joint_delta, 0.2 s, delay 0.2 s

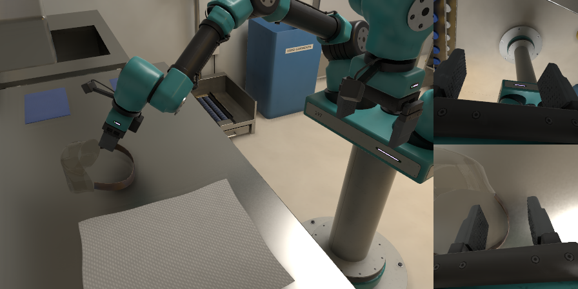R joints -10 61 64 -57 51 81, 875 -200 936, 38 -32 -87, -63 -77 1, 53. L joints -9 20 96 -21 69 18, 582 298 1137, 0 0 -100, 0 -100 0, 94. Camera 1077 594 1461, -45 -68 -58, -84 55 0

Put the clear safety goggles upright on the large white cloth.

R508513507479482521484
